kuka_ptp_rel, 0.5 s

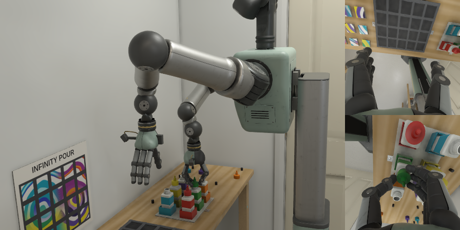R joints 76 30 -107 117 -74 -21 162, 365 -111 946, -1 0 -100, 97 25 -1, 27, tips 0 -21 144, 23 16 145, 0 24 147, -23 15 145. L joints 127 55 -133 134 -68 7 -107, 392 275 1125, 0 0 -100, 0 -100 0, 126, tips 0 76 145, 23 -74 147, 0 -74 147, -23 -74 147. Torso joints 906. Base. Camera -159 1394 1575, 37 -91 -20, -93 -37 -4

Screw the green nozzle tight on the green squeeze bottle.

R: PTP_REL {A1 1.76, A2 -0.23, A3 -2.22, A4 0.27, A5 2.09, A6 0.62, A7 -16.42}
R: GRIP(29.0)
R: SET_thumb({thumb_x 0.0, thumb_y -6.4, thumb_z 1.6})
R: SET_index({index_x 0.0, index_y 1.3, index_z 0.1})
R: SET_middle({middle_x 0.0, middle_y 9.9, middle_z 2.1})
R: SET_ring({ring_x 0.0, ring_y 1.1, ring_z -0.1})
L: PTP_REL {A1 -0.07, A2 -0.01, A3 -0.03, A4 -0.03, A5 0.04, A6 -0.07, A7 -0.02}
